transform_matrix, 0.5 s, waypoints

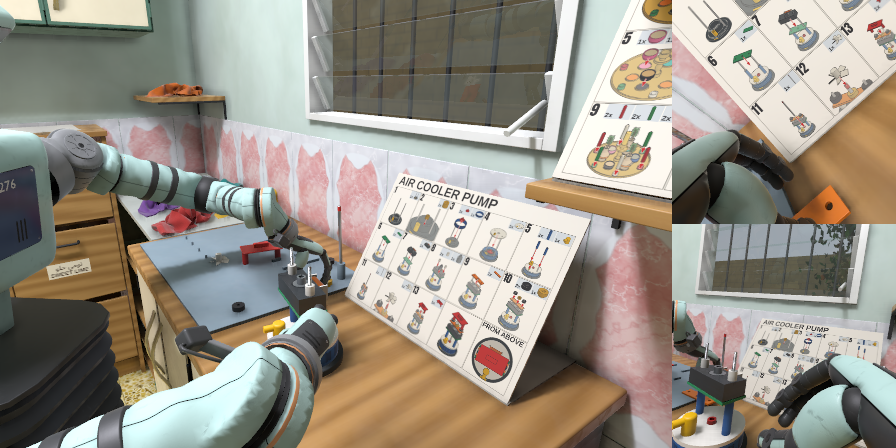R 567 -114 165, -29 69 -66, 65 65 39, 12, tips 13 27 105, 18 51 106, 4 52 105. L 536 262 57, 7 -10 -99, -77 -63 1, 37, tips 13 -16 104, 17 -65 105, 4 -67 105. Base. Camera 647 -561 464, -7 95 -32, 100 7 -1
right matrix: -0.701 0.650 -0.293 0.567 0.313 0.650 0.693 -0.114 0.641 0.394 -0.658 0.165; gripper: 0.012; thumb: 0.013 0.027 0.105; index: 0.018 0.051 0.106; middle: 0.004 0.052 0.105
left matrix: 0.629 -0.774 0.069 0.536 -0.768 -0.633 -0.096 0.262 0.118 0.008 -0.993 0.057; gripper: 0.037; thumb: 0.013 -0.016 0.104; index: 0.017 -0.065 0.105; middle: 0.004 -0.067 0.105
base: 0.000 0.000 0.000

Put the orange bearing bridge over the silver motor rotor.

right matrix: -0.701 0.650 -0.293 0.567 0.313 0.650 0.693 -0.114 0.641 0.393 -0.659 0.164; gripper: 0.013; thumb: 0.012 0.026 0.104; middle: 0.003 0.051 0.105
left matrix: 0.616 -0.785 0.068 0.536 -0.781 -0.620 -0.080 0.260 0.105 -0.004 -0.994 0.015; gripper: 0.041; thumb: 0.013 -0.013 0.105; index: 0.018 -0.066 0.105
